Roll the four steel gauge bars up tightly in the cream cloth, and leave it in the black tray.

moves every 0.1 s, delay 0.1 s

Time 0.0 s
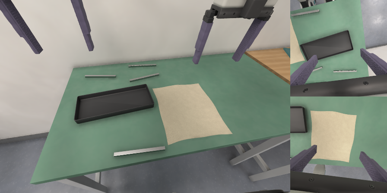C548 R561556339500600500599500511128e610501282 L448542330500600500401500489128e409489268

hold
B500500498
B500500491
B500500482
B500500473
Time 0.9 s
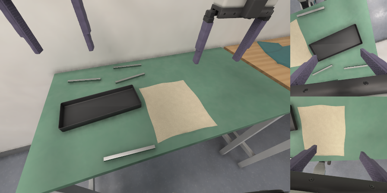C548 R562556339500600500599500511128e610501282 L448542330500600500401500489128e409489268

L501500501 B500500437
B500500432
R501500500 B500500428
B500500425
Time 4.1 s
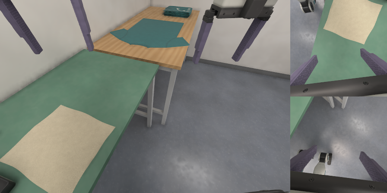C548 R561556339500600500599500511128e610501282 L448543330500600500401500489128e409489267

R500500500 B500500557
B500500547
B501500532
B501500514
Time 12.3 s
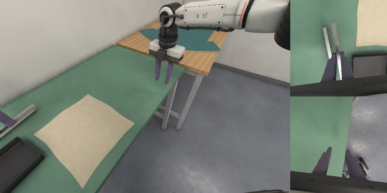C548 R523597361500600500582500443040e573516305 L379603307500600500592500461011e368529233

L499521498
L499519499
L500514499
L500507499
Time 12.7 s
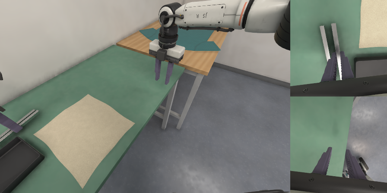C548 R523597361500600500582500443040e573516305 L378612306500600500592500461011e368531233

L500502500500500500511
hold
hold
L500500501
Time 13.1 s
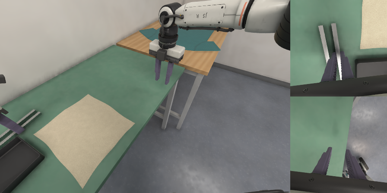C548 R523597361500600500582500443040e573516305 L378614306500600500592500461011e368532233

hold
hold
hold
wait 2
L500495500
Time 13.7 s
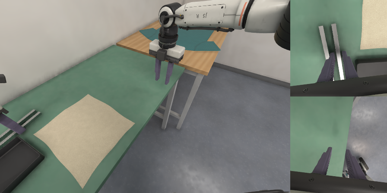C548 R523597361500600500582500443040e573516305 L378614306500600500592500461022e368532234

L500490499500500500540
L500488499500500500540
L499490501500500500540
L493496504500500500531
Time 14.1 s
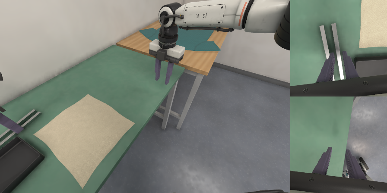C548 R523597361500600500582500443040e573516306 L378610306500600500592500461035e368531233

L488502506
L491503504
hold
L500505500
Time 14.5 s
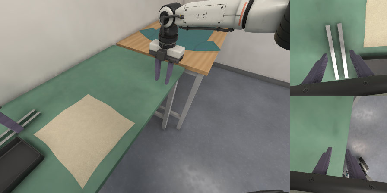C548 R523597361500600500582500443040e573516305 L375610308500600500592500461066e368531234

L500510500
L499512499
L499510499
L500505499
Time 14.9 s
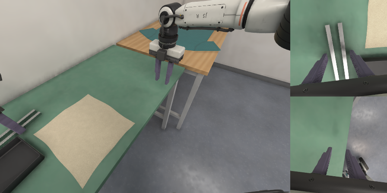C548 R523597361500600500582500443040e573516305 L374614308500600500592500461066e368532234

L500502500500500500460
L500501500500500500460
L500501501500500500460
R500500500
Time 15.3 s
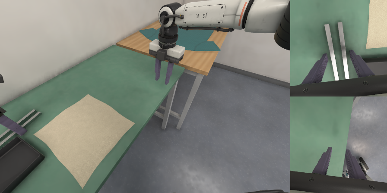C548 R523597361500600500582500443040e573516306 L374615308500600500592500461062e368532234

L501501501500500500460
L500501500500500500470
hold
L500501500
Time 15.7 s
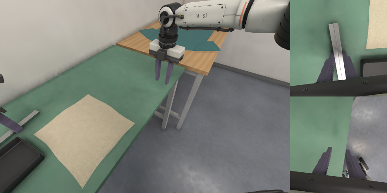C548 R523597361500600500582500443040e573516305 L374615308500600500592500461023e368532235

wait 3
L500487500e500495498
L502473501e500492497
L513465506500501500500e502489504
L526468509500503500500
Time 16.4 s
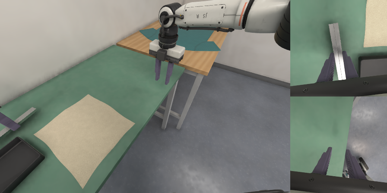C548 R524597361500600500582500443040e573516306 L377606309500600500592500460023e369529235

R500501500 L538478514500505500500
R500501500 L546489517500506500500
L549495518500506500500
L549495518500506499500
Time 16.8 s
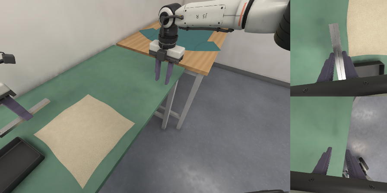C548 R523597361500600500582500443040e573516305 L396600316499600500588501453023e372525245

L548495517500506499500e516487530
L547495518501506500500
L543495516501505500500
R500500500 L536496513500504499500
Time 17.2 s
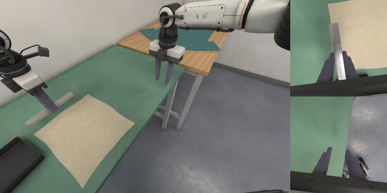C548 R523597361500600500582500443040e573516305 L414598322499600500584501446023e378521255

L520496507500503499500
L506498502
hold
hold
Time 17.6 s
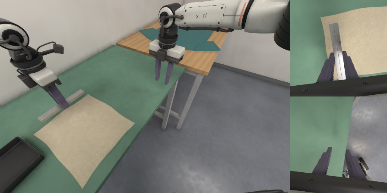C548 R523597361500600500582500443040e573516305 L422598325500600500582500443023e383520262

hold
hold
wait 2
L501511500
L501523500
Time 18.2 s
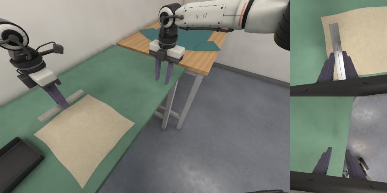C548 R523597361500600500582500443040e573516305 L422598325500600500582500443023e383520262

L501529499500501500500
L501529499
L501524499
L500517500e501502502
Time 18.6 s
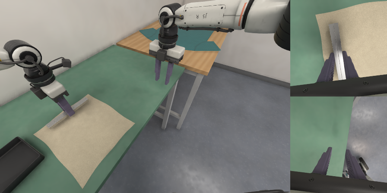C548 R523597361500600500582500443040e573516305 L422611325500600500582500442023e383524264

L500508500e501499501
L500501500500500500512
hold
hold
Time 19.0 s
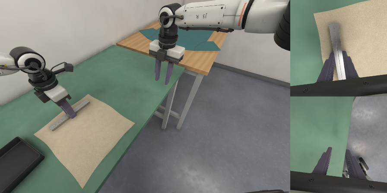C548 R523597361500600500582500443040e573516306 L422614325500600500582500442035e383525265

L500501500
hold
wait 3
R500500500500503500500 L500487500
R499500500500506500500 L502473498500501500505
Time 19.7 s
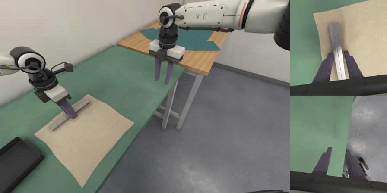C548 R523597361500600500581500442040e573516305 L422612325500600500582500442035e383524264

R499500500500508500500 L509467488499504499500
R499500500500509500500 L517471477498506498500
R499500500500510500500 L525482467497509498500
R499500500500510500500 L530492459496511497500
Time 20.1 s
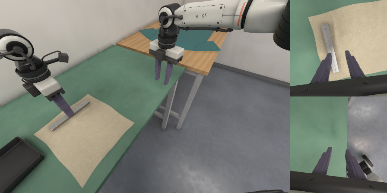C548 R523597361500600500572500431040e572516306 L430600316502600498576497435040e381520260

R499500501500510500500 L531495457495511497500e497496494
R499500500500510500500 L531496457495512497500e500495498
R500500500500510500500 L532496457495512496500e501496500
R499500500500510500500 L532496457495511496500
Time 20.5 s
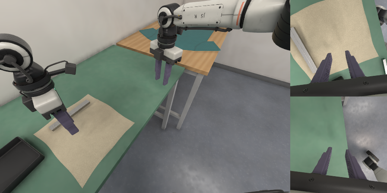C548 R523597361500600500561500421040e572516306 L443598296506599491563489423040e380519258

R499500500500510500500 L532496457495511496500
R499500500500510500500 L531496457496512496500
R499500500500508500500 L528496461496511497500
R499500500500506500500 L524497467496509497500e509495510
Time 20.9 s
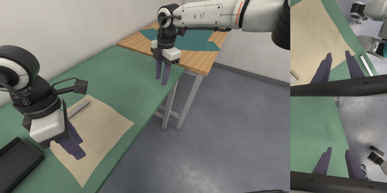C548 R522597361500600500548500413040e571515306 L457597278508598484548482414040e383518261

R500500500500504500500 L514499481e506495505
L504499494499501499500
hold
L500500501
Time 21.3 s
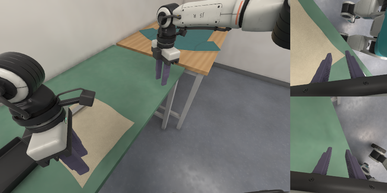C548 R522597361500600500545500411040e571515305 L460596273509598482544480412040e384516263

hold
hold
B500500503
B499500514
B497500529
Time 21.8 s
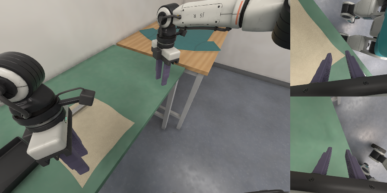C548 R522597361500600500545500411040e571515305 L460596273509598481544479412040e384516263

R498500500 B496500543
B495500555
R498500500 B494500563
B494499568
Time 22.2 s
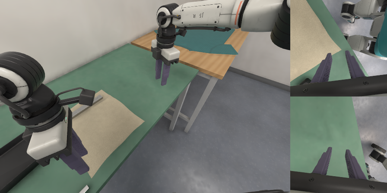C548 R522597361500600500545500411040e568515307 L460596273509598481544479412040e383516259

L499500499 B494499570
B494500568
L500500500 B494500562
B495500553
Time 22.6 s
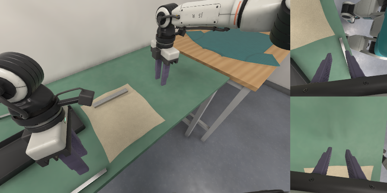C548 R522597361500600500545500411040e568515307 L460596273509598482544479412040e383516259

B496500542
R501500501 B497500529
R501500500 B499500514
R502500500 L501500501
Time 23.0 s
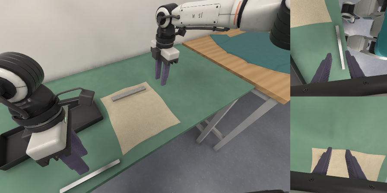C548 R522597361500600500545500411040e570515306 L460596273509598482544479412040e384516262

hold
hold
hold
hold
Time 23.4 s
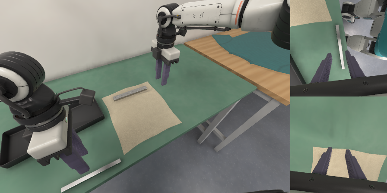C548 R522597361500600500545500411040e571515306 L461596273509598482544479412040e384516263

hold
L502512497500500500483
L504524493
L504531491
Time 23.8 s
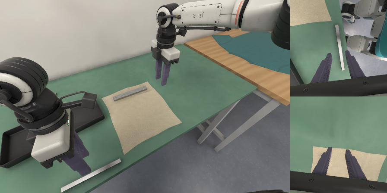C548 R522597361500600500545500411040e571515306 L461601272509598481544479412030e385518265

L505532491
L504528492
L502521495
L500511497
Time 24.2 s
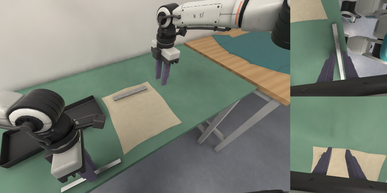C548 R522597361500600500545500411040e571515306 L463614268509598481544479412023e386524269

L500504499500500500477
hold
hold
hold
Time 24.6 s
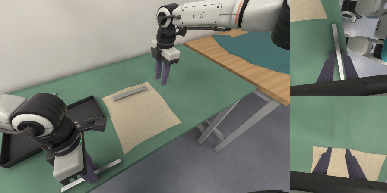C548 R522597361500600500545500411040e571515306 L463614268509598482544480412023e386524269

hold
L501503499
hold
hold
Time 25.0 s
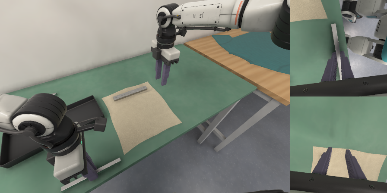C548 R522597361500600500545500411040e571515306 L463614269509598482544480412011e387524269

hold
L499489501e498492496
L496475505e495485490
L487469515501500500500
L476473523501501501500
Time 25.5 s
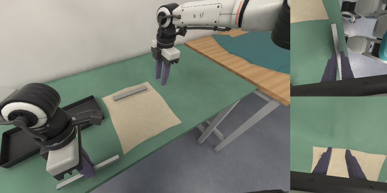C548 R522597361500600500545500411040e571515306 L460605272509598482544480412011e384520264

L466484528502501501500
L461494532503502501500
L458500532503502501500
L458501533502502502500
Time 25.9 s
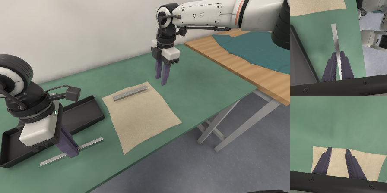C548 R522597361500600500545500411040e571515306 L444601285508599485541483411011e377522254

L458500533503502502500e494501488
L459500533503501502500
L458500533503501502500
L458500533503502502500
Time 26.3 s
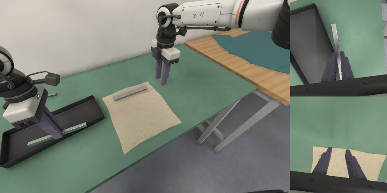C548 R522597361500600500545500411040e571515306 L427601298506599488540487409011e375523250

L459500533503502502500
L459500533503502502500
L459500534504502502500
L459499534504502502500
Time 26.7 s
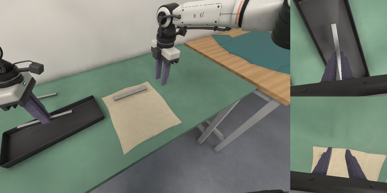C548 R522597361500600500545500411040e571515305 L409602312504600492537491408011e374525250

L459499533503501501500e506497511
L459499533503501501500
L459499534504502502500
L459500534504502502500
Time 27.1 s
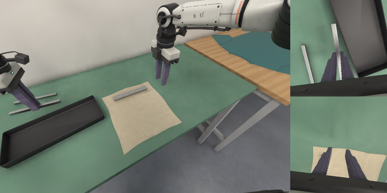C548 R522597361500600500545500411040e571515305 L388602329502600496535496406011e378525257

L461500532503502502500
L466499528503501502500
L481499518
L494499507
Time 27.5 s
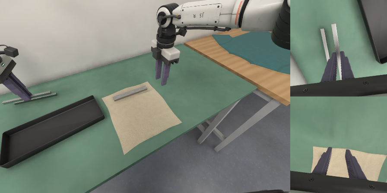C548 R522597361500600500545500411040e571515305 L373602340501600499534499406011e384528266

hold
L501499500
L501501500
L500507500
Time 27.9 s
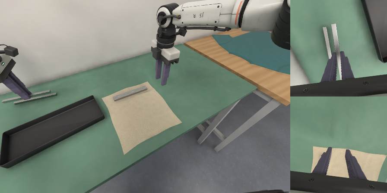C548 R522597361500600500545500411040e571515305 L373602340500600500533500406011e384528266

L499515500
L498520500
L498521499
L499518499
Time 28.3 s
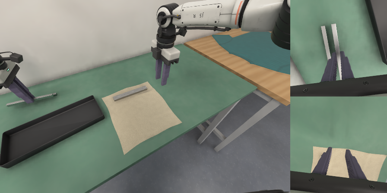C548 R522597361500600500545500411040e571515305 L373610340500600500533500406011e384531267

L499514499
L499508500
L500502500500500500511
hold
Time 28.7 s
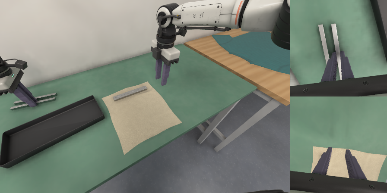C548 R522597361500600500545500411040e571515306 L372614340500600500534500406011e384533267

L501500500
hold
hold
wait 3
L500495500
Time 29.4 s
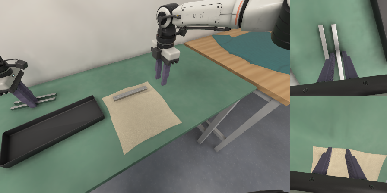C548 R522597361500600500545500411040e571515306 L373614340500600500534500406022e384533267

L500490500500500500540
L500488500500500500540
L500491502500500500540
L498497508500500500540
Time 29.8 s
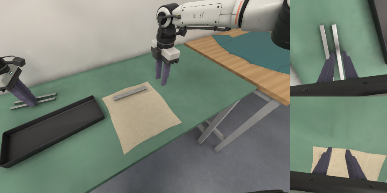C548 R522597361500600500545500411040e571515306 L372610340500600500534500406022e384531267

L496502513500500500540
L497503509500500500523
L498502503
L499505500
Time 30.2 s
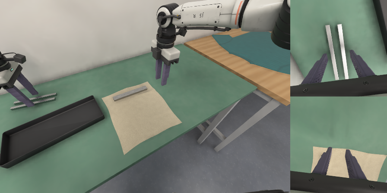C548 R522597361500600500545500411040e571515305 L371610344500600500534500406066e387533271

L500510500
L500512500
L499510500
L499505500
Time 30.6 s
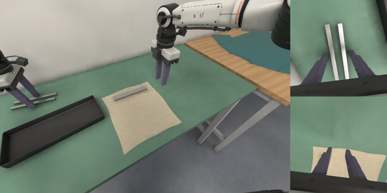C548 R522597361500600500545500411040e571515305 L371614344500600500533500406066e387535271

L499503500500500500460
L500503500500500500460
L500503500500500500460
hold
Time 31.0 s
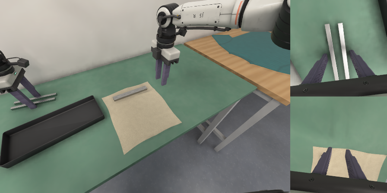C548 R522597361500600500545500411040e571515306 L371615344500600500533500406063e387535272

L500503500500500500460
L501503499500500500469
hold
hold
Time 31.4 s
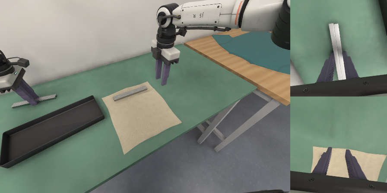C548 R522597361500600500545500411040e571515306 L371615344500600500534500406023e388535272

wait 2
R505500501 L501489499
R510500501 L503476499
R514499500 L512465501
R517499501 L524467501500499500500e499480496
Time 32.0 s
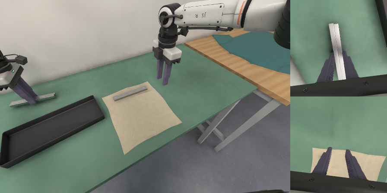C548 R525597361500600500545500411040e574515305 L372608344500600500534500406023e387531270

R518500501 L538480501e500483497
R519501501 L547493501500499500500e501489499
R520501501 L550499501500498500500
R520500501 L551499501
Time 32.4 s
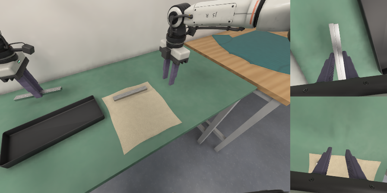C548 R532597362500600500545500411040e578515304 L387602344499600500535501406023e387526269

R520500501 L551499502500499499500
R520500502 L551499502500498499500
R520500502 L551499501
R520500501 L551499501500499500500
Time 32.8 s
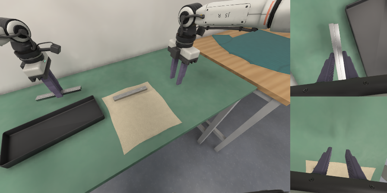C548 R542597363500600500545500411040e586515302 L413602345500600500538500407023e392524274

R520500501 L551499501500498500500e520492515
R520500501 L551499501e522493516
R520500501 L550498502500499500500
R520500501 L550499501500498500500
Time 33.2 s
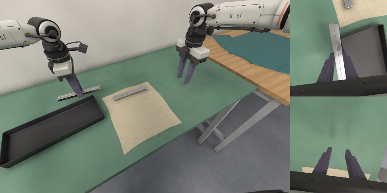C548 R550597363500600500545500411040e590515301 L433602346499600500540501408023e399522279

R520500501 L551500501500498499500
R520499501 L551499501500499499500
R520499502 L550499501500499500500
R519500502 L550499501500498500500
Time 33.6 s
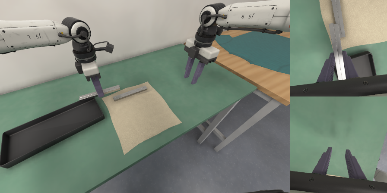C548 R560597364500600500545500411040e596516299 L458602346500600500542500409023e415522288

R518501501e507499496 L550499501
R516500501 L550499502501499500500
R513499501 L548499501501498500500
R511500500 L543499501
